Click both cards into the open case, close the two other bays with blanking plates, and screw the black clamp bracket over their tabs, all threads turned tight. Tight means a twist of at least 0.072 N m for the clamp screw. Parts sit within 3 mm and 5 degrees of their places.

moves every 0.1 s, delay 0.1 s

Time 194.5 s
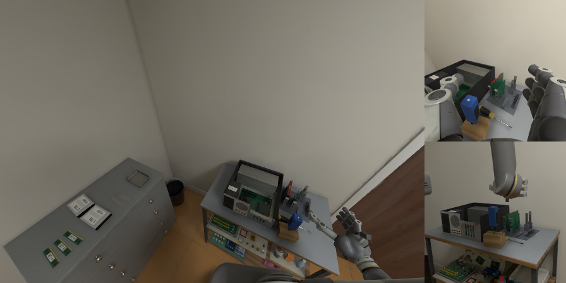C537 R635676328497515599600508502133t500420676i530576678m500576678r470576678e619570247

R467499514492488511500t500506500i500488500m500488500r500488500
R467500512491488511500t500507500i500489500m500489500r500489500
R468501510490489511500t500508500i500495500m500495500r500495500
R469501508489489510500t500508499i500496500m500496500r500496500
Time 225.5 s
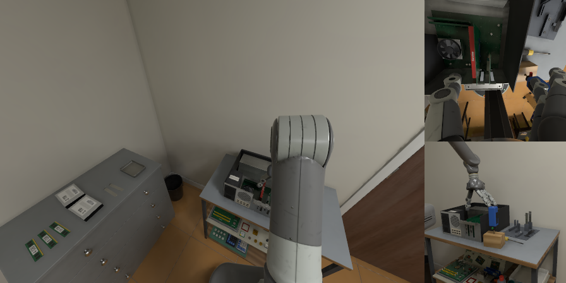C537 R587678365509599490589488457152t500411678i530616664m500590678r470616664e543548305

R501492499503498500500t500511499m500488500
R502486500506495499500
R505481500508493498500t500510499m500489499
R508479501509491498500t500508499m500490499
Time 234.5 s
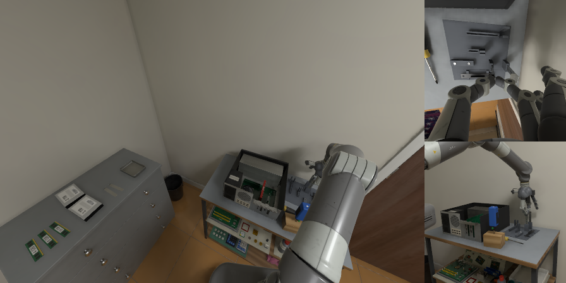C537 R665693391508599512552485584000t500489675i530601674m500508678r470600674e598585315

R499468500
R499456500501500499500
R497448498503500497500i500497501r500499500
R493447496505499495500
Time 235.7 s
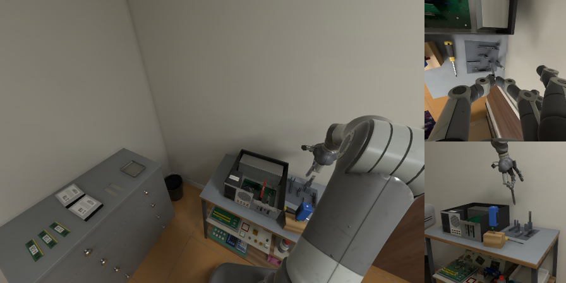C537 R637647380521593530546463581000t500489675i530594676m500508678r470594676e569544289

R449500481
R449500481498499502500
R449500481496499504500
R449500482496498504500
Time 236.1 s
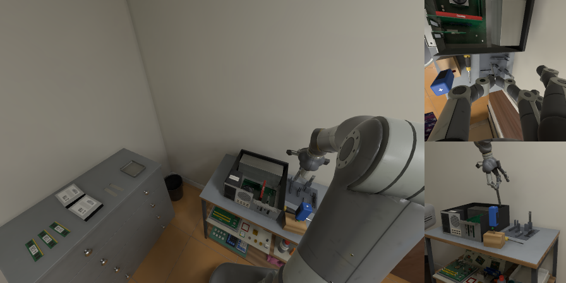C537 R615647371519593530545465582000t500489675i530594676m500508678r470594676e557536278

R449501481495498505500
R449501481493499505500
R449503482492499506500
R451507483492499506500
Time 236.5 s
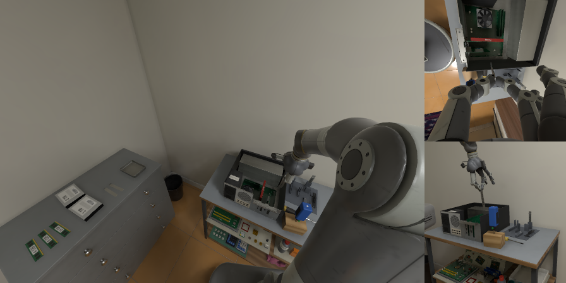C537 R592648363513596523545474585000t500489675i530594676m500508678r470594676e549533269

R458516486492499505500
R467524489492499504500
R482523495
R494517498498500501500
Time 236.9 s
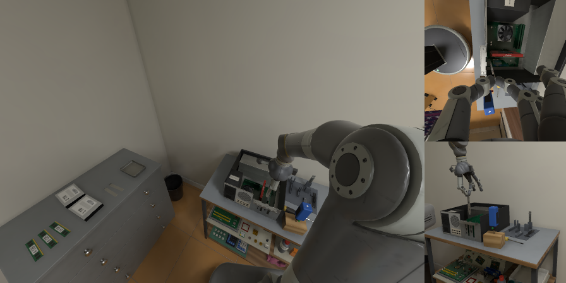C537 R575656357507599512545486588000t500489675i530594676m500508678r470594676e547533268

R499510499
R500505500
hold
hold
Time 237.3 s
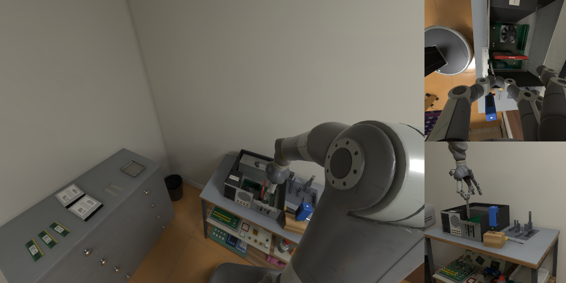C537 R574660356506599512545487588000t500489675i530594676m500508678r470594676e548533271

hold
R500505500
R500513500
R500524500
R500534499
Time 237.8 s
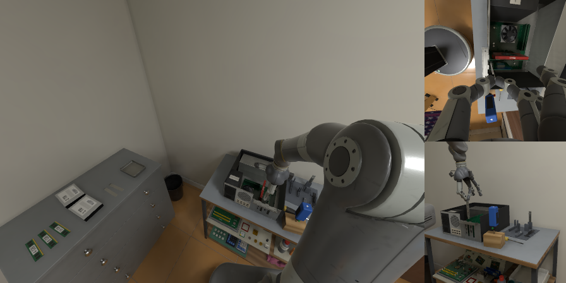C537 R574662356506599512545487588000t500489675i530594676m500508678r470594676e548534273

R500540498e513509525
R500540498500500500500
R500537497
R498532498
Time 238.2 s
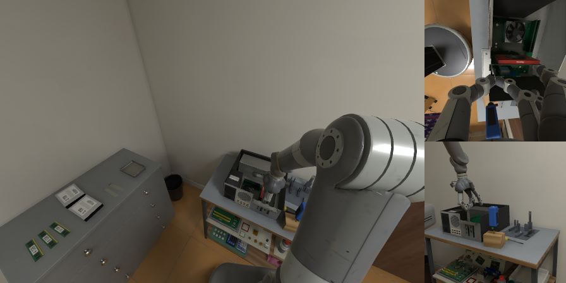C537 R574679356506599511545488588000t500489675i530594676m500508678r470594676e553538283

R498524498
R499517498
R500512499
R500509499
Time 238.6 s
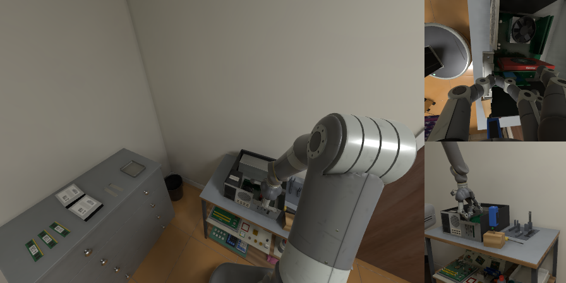C537 R573690355506599511545487588000t500489675i530594676m500508678r470594676e555541291

R500505500
hold
hold
R500499500t500510496m500484493
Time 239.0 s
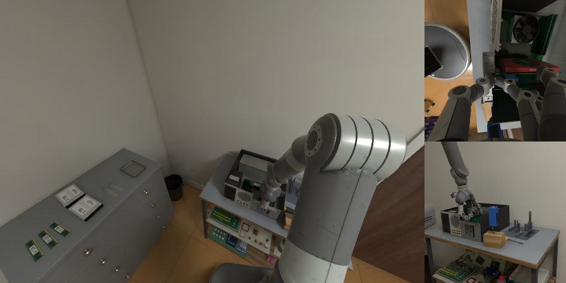C537 R573693355506599511545487588000t500489675i530594676m500508678r470594676e556542293

R500498500t500503499m500494498
R500498500t500499500m500501500
R500498500t500498500m500502500
R500497500t500497499m500503499
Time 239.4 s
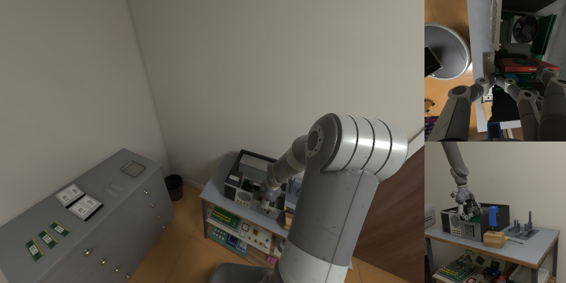C537 R573692355506599511545487588000t500487676i530594676m500509678r470594676e556542293

R500496500t500496499m500504499
R500491500t500492500i500513493m500508500r500514493
R502485500t500494501i500522488r500517491
R508475503502500500500i500520489r500521488
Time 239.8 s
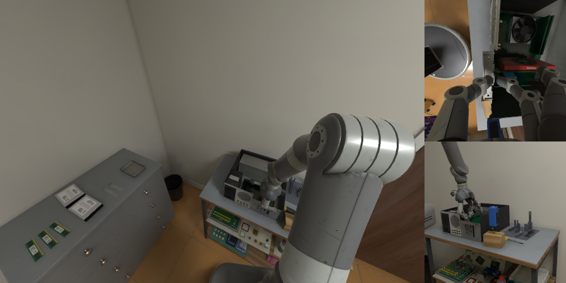C537 R573689355506599511545487588009t500482675i530599673m500515678r470600673e555541291

R516469506504500499500i500514491r500515490
R530475511506501497500i500511492r500512491
R541486516507502496500i500509493r500509493
R547494519506501496500i500507495r500507495
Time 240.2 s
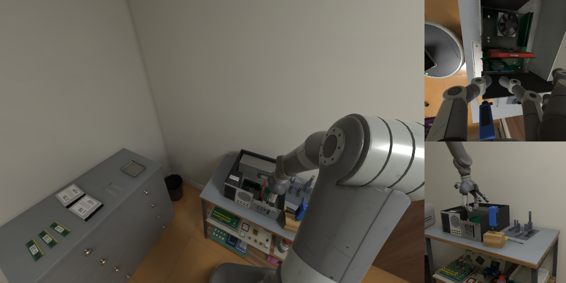C537 R584678359509598519545479587015t500480676i530620661m500518678r470619661e555538283

R548497519506501496500
R547499518506502495500
R547499518506502495500
R547500519505501496500r500502498
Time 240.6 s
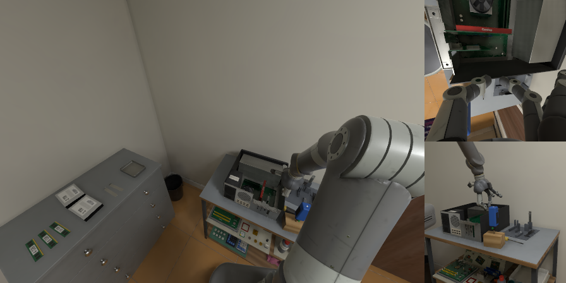C537 R605677367516595527546469584015t500480676i530624657m500518678r470623658e561540286

R548500519504501497500r500502498
R548500519503501497500
R547500519502501497500
R547500519501502497500r500503497
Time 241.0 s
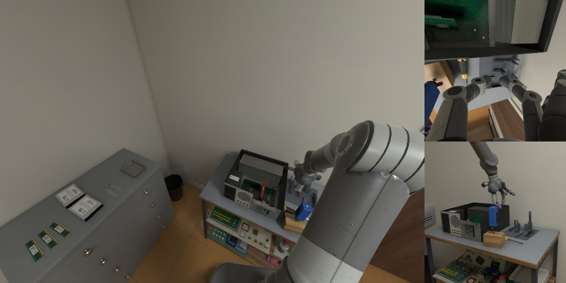C537 R626677376520593531545463581015t500480676i530624657m500518678r470623659e571546292

R547501519
R547502520500501499500i500500499
R547503519500501499500
R544506518499501500500i500501499
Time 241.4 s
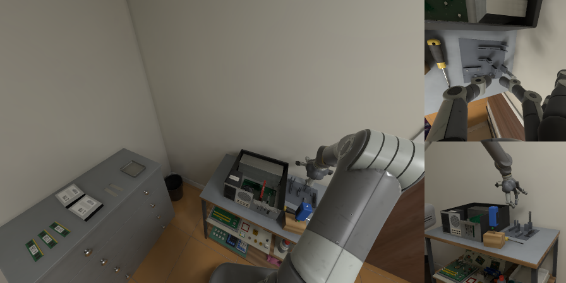C537 R647677385522593530547463580015t500480676i530624658m500518678r470623659e582555298

R538510516498501502500
R525512511497501502500
R513511505498501502500
R504506502499500501500
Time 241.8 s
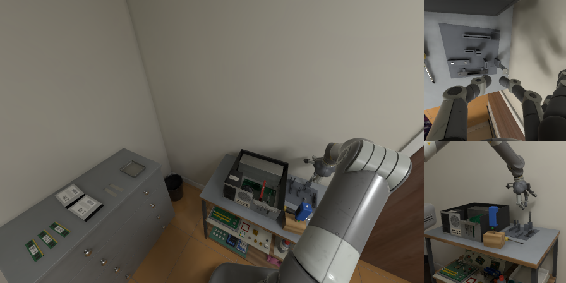C537 R661682390519595526549468581015t500480676i530625656m500518678r470623659e592567305

R501502500500500500500
hold
hold
Ri500494505r500502498
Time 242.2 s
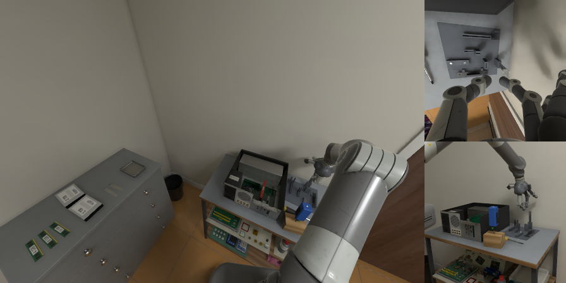C537 R662683390519595525549469581015t500480676i530625657m500518678r470623659e594570306

Ri500492507r500494505
Ri500492507r500492507
Ri500492506r500492506
Ri500492506r500492506
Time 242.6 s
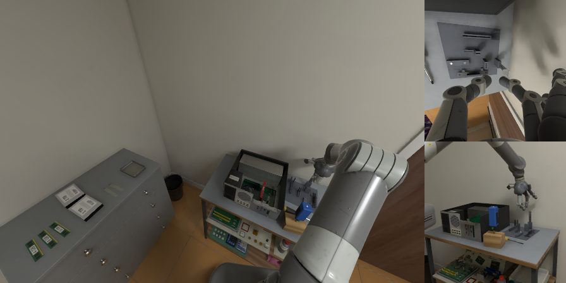C537 R662683390519595525549468581015t500480676i530618663m500518678r470616665e594569306

Ri500492506r500491506
Ri500491506r500491506
Ri500491506r500491505
Ri500491505r500491505
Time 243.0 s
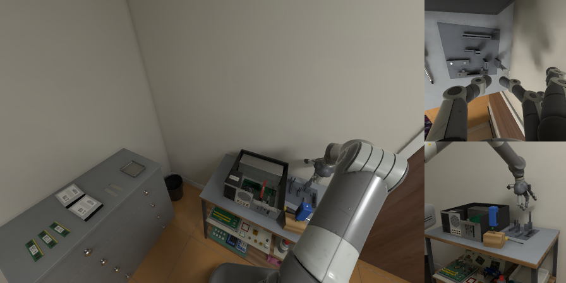C537 R662683390519595525549468581015t500480676i530608670m500518678r470606671e594569306

Ri500491505r500491505
Ri500491505r500491505
Ri500491505r500491504
R501500501i500491504r500491504
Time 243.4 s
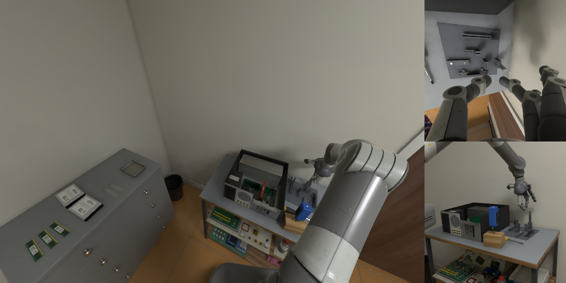C537 R662683390519595525549468581015t500480676i530598676m500518678r470596677e594569306

R505501506498500502500i500491504r500490504
R509503511496500503500i500490504r500490504
R513505515495500504500i500490504r500490503
R514505517495500505500i500490503r500490503
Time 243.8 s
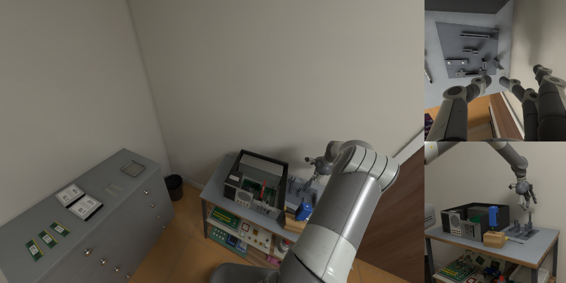C537 R665684394516596522550473582015t500480676i530587681m500518678r470584682e596574309

R515505517495500505500i500490503r500490503
R513509515495500504500i500490503r500490503
R510515513496500503500i500490503r500490502
R506517509i500490502r500490502
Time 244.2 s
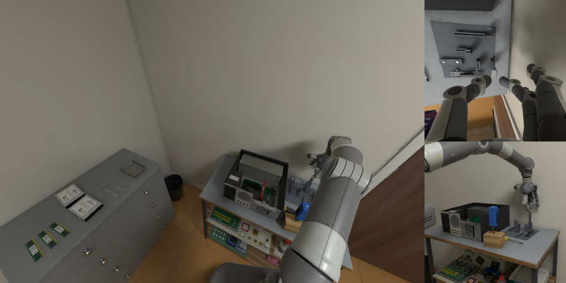C537 R670688400508599514552484584015t500480676i530575684m500518678r470573685e601593317

R503516503i500490502r500490502
R501510500i500490502r500490502
R501504500500500500500i500490502r500490501
Ri500490501r500490501
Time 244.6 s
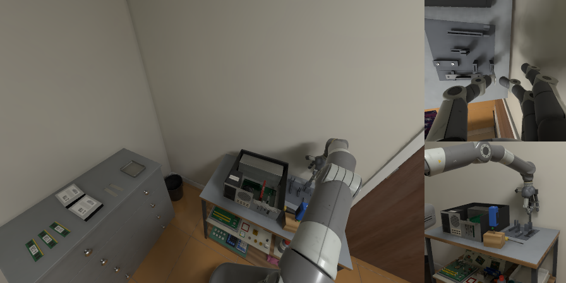C537 R672694402508599513552485584015t500480676i530564687m500518678r470561687e603603320

Ri500490501r500490501
Ri500490501r500490501
Ri500490500r500490500
Ri500490500r500492500
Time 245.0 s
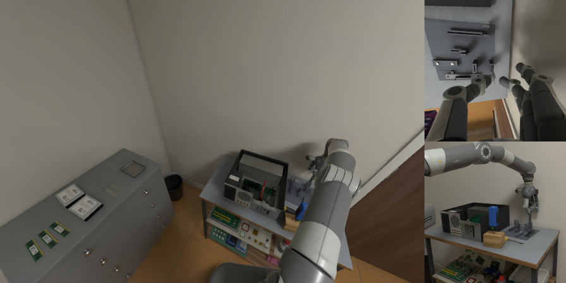C537 R672694402508599512552485584015t500480676i530552688m500518678r470550688e603604320

Rt500511497i500504499m500492497r500504499
Rt500513496i500504499m500491497r500504499
Ri500504499m500491497r500504499
Rt500512496i500504499m500492496r500504499
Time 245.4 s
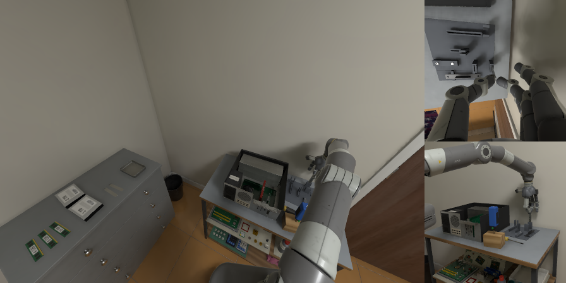C537 R672694402508599512552485584001t500488674i530551687m500512676r470549688e603604320

Rt500511496i500504499m500491496r500504499
hold
Ri500504499r500504499
Ri500504499r500504499
hold
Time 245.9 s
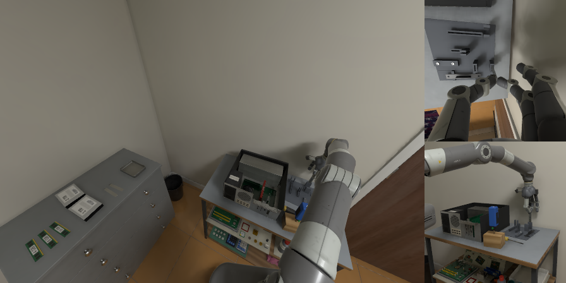C537 R672694402508599512552486584000t500489674i530555686m500513676r470553686e603604320

Ri500504498r500504499
hold
hold
Rt500511494i500504498m500491496r500504498
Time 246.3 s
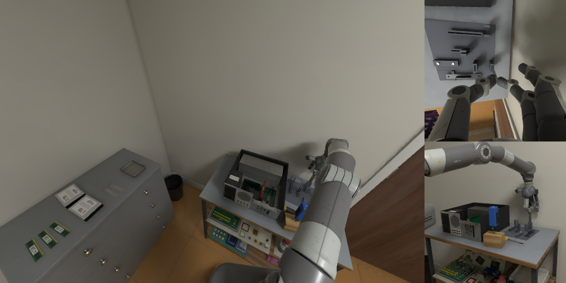C537 R672694402508599512552486584000t500489674i530559685m500513676r470557685e603604320

Rt500515491i500490500r500490500
Ri500490501
Ri500490500r500490500
Rt500511494i500490500r500490500
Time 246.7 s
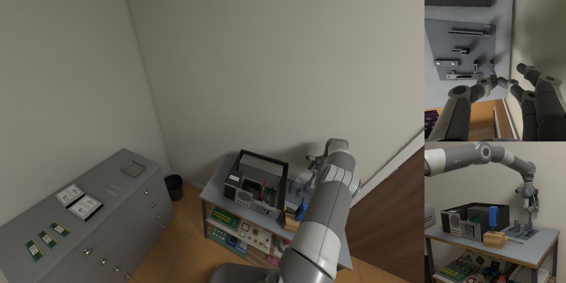C537 R672694402508599512552486584000t500494671i530552684m500513676r470551685e603604320

Ri500490500m500489496r500491500
Rt500509496i500490500r500491499
hold
hold
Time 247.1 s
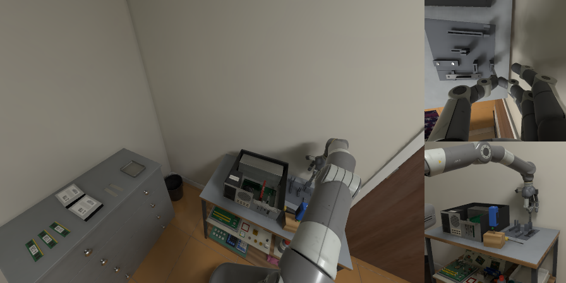C537 R672694402508599512552485584000t500494671i530542684m500513676r470541684e603604320

R500500500t500495498i500490499m500504499r500490499
hold
Ri500490499r500490499
Rt500494499i500491498m500504499r500491498
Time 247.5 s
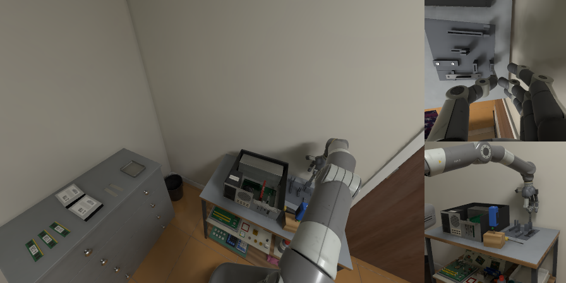C537 R672693402508599513552485584002t500491670i530533683m500516675r470532683e603604320

Rt500488504i500491498m500507502r500491498
Rt500487505i500491498m500506502r500491498
Rt500490505i500491498m500502502r500491498
Rt500493504i500491498m500501502r500491497
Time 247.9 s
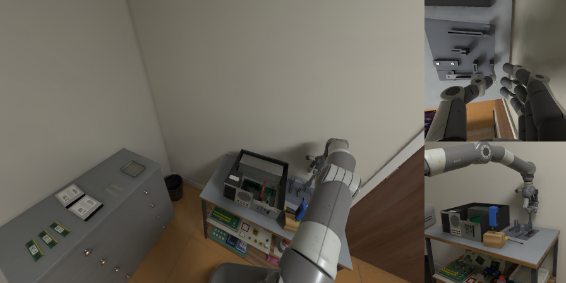C537 R672694402508599512552485584019t500480673i530523681m500522676r470522681e603604320

Ri500492498r500491497
Ri500492498r500493498
hold
Ri500496499
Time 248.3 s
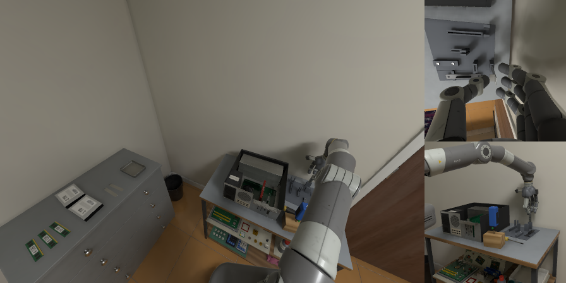C537 R672694402508599512552485584024t500475676i530513679m500523678r470512678e603604320

Rt500507501m500496501
hold
Rt500507500
Rt500506500m500495500
